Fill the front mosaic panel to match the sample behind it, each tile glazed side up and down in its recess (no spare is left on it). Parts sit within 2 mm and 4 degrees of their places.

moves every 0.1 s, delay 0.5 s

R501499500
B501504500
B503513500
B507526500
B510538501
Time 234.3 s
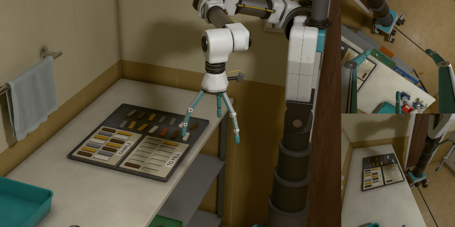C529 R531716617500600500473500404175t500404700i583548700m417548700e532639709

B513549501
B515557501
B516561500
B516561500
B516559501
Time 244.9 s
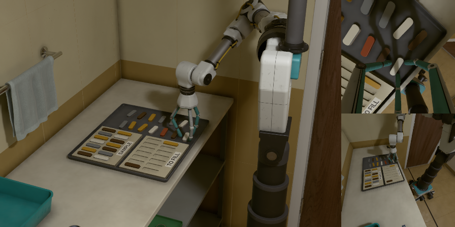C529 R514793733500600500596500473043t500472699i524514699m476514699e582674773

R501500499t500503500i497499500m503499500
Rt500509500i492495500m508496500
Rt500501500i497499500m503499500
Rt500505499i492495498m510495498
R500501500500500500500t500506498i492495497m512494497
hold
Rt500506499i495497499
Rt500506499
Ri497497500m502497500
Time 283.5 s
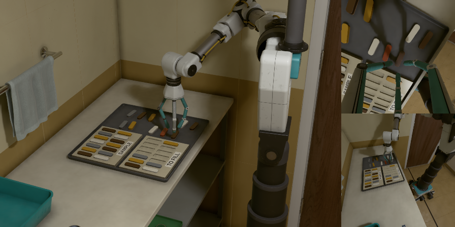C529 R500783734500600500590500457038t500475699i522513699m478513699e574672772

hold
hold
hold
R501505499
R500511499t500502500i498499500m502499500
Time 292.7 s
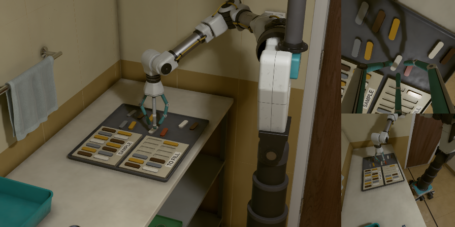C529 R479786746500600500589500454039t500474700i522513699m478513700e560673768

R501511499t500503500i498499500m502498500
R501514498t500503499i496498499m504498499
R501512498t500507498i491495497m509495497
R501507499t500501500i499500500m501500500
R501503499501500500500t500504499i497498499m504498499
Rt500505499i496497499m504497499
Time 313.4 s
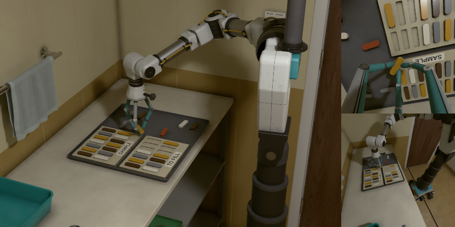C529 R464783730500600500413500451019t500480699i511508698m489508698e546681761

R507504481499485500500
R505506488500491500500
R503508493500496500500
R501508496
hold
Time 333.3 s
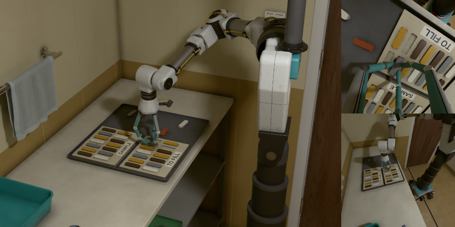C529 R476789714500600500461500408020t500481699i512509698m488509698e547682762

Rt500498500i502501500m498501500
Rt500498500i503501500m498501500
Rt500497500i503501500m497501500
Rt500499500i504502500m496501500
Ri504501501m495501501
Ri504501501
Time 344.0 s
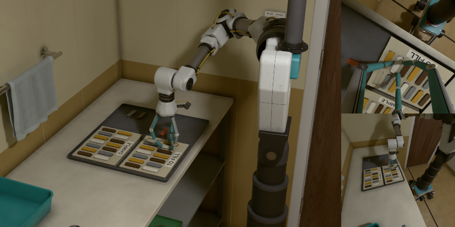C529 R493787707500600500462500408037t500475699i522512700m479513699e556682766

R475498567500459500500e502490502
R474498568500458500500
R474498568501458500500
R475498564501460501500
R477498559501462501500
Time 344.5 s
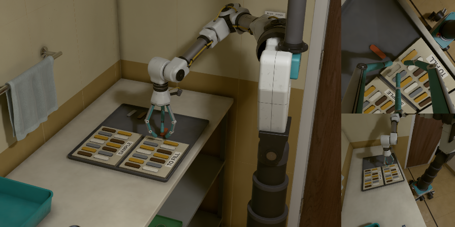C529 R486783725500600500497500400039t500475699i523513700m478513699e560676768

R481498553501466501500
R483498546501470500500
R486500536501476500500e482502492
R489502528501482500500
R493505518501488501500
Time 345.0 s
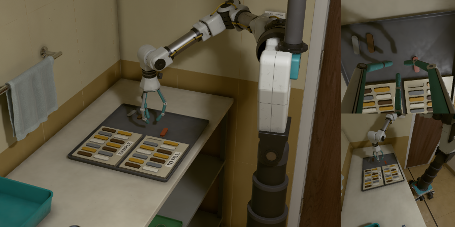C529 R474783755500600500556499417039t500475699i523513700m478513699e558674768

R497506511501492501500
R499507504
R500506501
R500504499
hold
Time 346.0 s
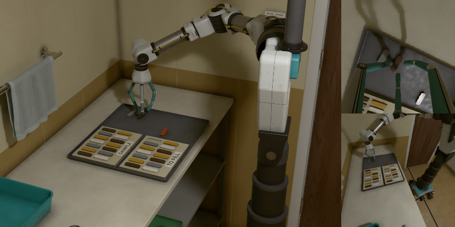C529 R465787778500600500589500454039t500475699i523513700m478513699e549676764

R501510499t500502500i497498500m502499500
R501514499i496498499m504498499
R501513498500499500500t500507498i491495497m509495497
R501507498t500501500i499499500m501500500
Rt500504499i495497499m504498499
Rt500505499i494497499m505497499
R501499499i493496498
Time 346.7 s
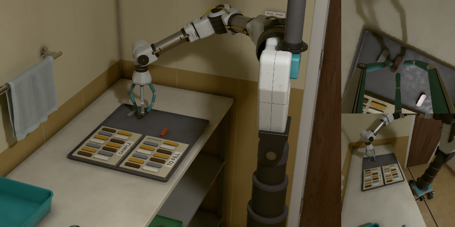C529 R465789778500600500589500454038t500475699i522513700m478512699e549677763

Rt500505499
Rt500506499i497496499m503497499
hold
Ri497495499m503496499
hold
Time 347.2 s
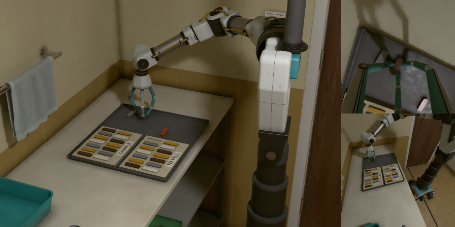C529 R465793778500600500589500454025t500480698i515509698m485509698e548679763

hold
R501492499
R501484498500501500500
R502478494500504500500i497495499m502495500
R504477488500508500500
R506480478500516500500
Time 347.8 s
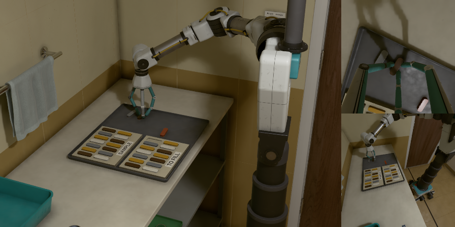C529 R465793778500600500589500454022t500481699i513509698m487509698e548679763

R507485469500523500500e509490505
R510490458500530499500
R512493453500535499500i498495499
R513496447500539500500
R513498445500542500500
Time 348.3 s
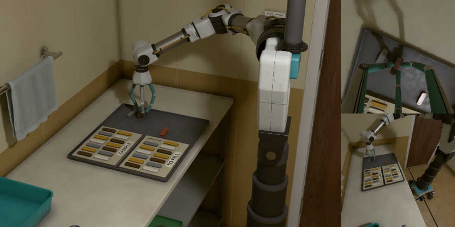C529 R466787776500600500587500451022t500480699i513508698m486508698e550677764

R514499444499542500500e503501501
R513499445499542500500
R513499447499540500500
R512499450500538500500i499494499m501496499
R511499456500534500500
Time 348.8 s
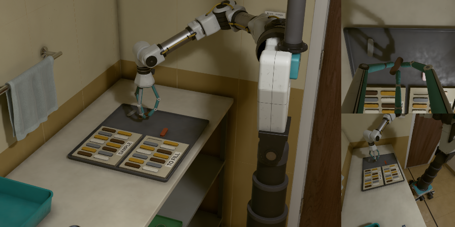C529 R470783759500600501557500418022t500480699i513508698m487508699e555674767

R510499462500530500500
R507500469499524500500
R506503475499518500500
R504505483499512500500e496502498
R503507489500508500500
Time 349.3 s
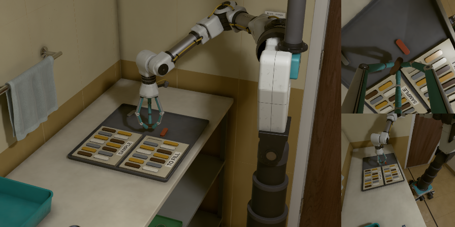C529 R475783736500600500498500400022t500480699i514508698m487508699e555675766

R502507495
R501507497i498496499m500495499
R501505499
hold
hold
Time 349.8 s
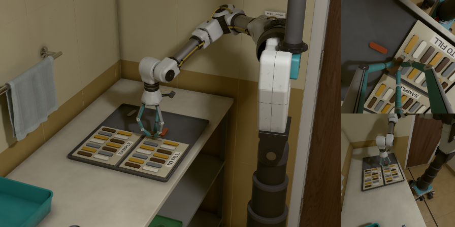C529 R479784723500600500464500407022t500480699i514507699m487508698e553677765

hold
R501501499
R500503498
R500504498
R500503498
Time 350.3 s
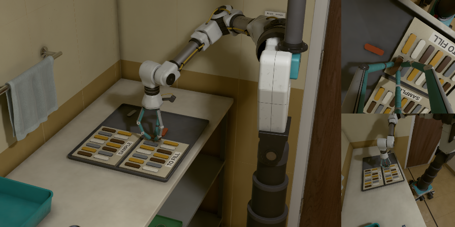C529 R479787722500600500461500408022t500480699i514508698m486508698e552678765

R501502499
Rt500505499i499496499m501497499
Rt500502500i500499500m500499500
Rt500499500i501500500m499500500
Rt500499500i501501500m498501500
Rt500498500i502501500m498501500
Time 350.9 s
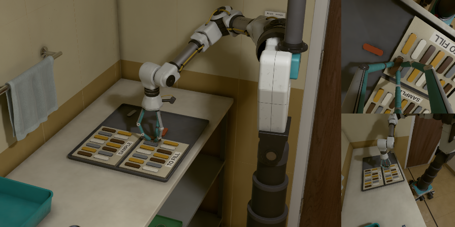C529 R479789722500600500461500408022t500480699i514508698m486508698e551679764

Ri502501500m498501500
hold
Ri503502500m497502500
Rt500501500i504502501m497502501
Rm497502501
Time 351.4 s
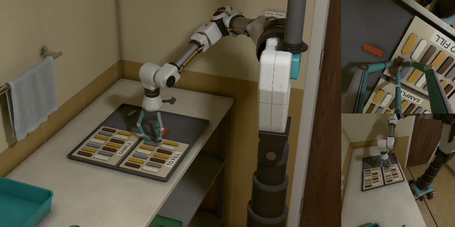C529 R479789722500600500461500408024t500478699i514508699m486508698e551679764

Rt500501500
Rt500499500i501501500
Rt500499500
hold
R500498498
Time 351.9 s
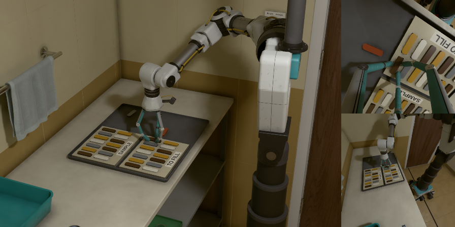C529 R479789722500600500461500408030t500477699i517510699m483510699e551679764

R501493499
R500485500t500497500i502502500m497502500
R497464509500503500500t500492500i507504500m492505500
R491447519500506500500t500487500i512507500m488507500
R484444532500511500500t500484500i515508500m485508500
R479456541500513500500t500484500i514508500m486508500
R477471546500515499500e500486501
R478483543500514500500t500495500i505503500
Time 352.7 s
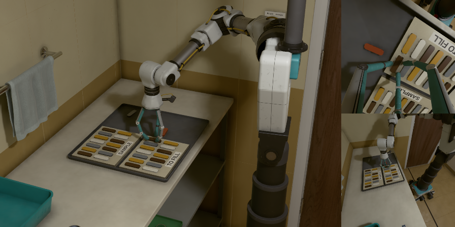C529 R479786722500600500461500408036t500475699i521512699m479512699e552679765

R484492533501511500500
R490498521501507500500
R495503511
R499505503
R501505499
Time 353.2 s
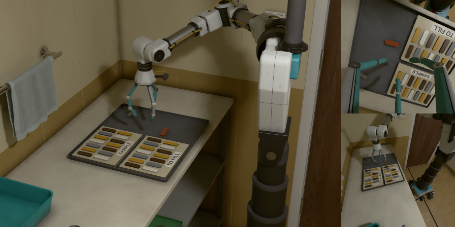C529 R471768738500600499445500417079t500453700i539523699m460523700e555671767

R501502498
hold
hold
hold
R501498499
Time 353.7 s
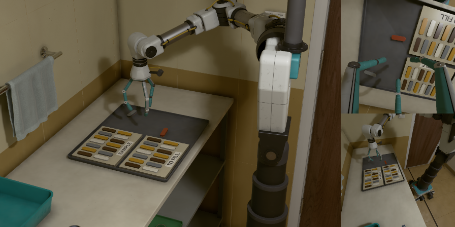C529 R467768746500600500438500421081t500453700i540523699m460523699e553670766

hold
hold
hold
hold
hold
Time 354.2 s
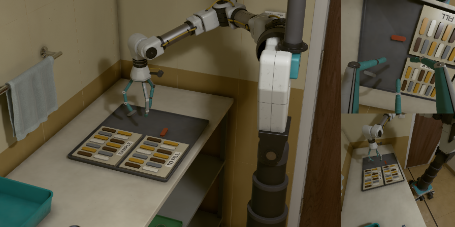C529 R467769746500600500438500421081t500453700i540523699m460523699e553670766

hold
hold
hold
hold
hold
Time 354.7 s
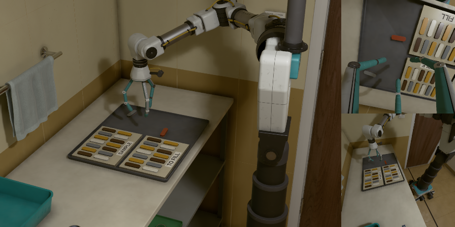C529 R467769746500600500438500421081t500453700i540523699m460523699e553670766

done
